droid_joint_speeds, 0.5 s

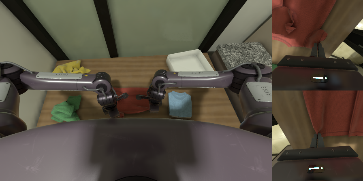R joints 64 32 -103 106 -71 -24 73, 316 -98 39, -9 0 -100, 100 -3 -9, 3. L joints 66 40 -104 118 -73 -24 103, 275 129 70, -11 0 -99, -88 -46 9, 4. Torso joints 813. Base. Head 0 64. Camera 117 1 722, 43 0 -90, 0 -100 0

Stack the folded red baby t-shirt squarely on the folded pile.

[0.13, -0.08, 0.00, -0.19, -0.10, 0.39, -0.08, 0.99, 0.42, -0.10, -0.18, -0.15, 0.04, 0.54, -0.34, 0.99, -0.004, 0.000, 0.000, 0.000, 0.00, 0.00]
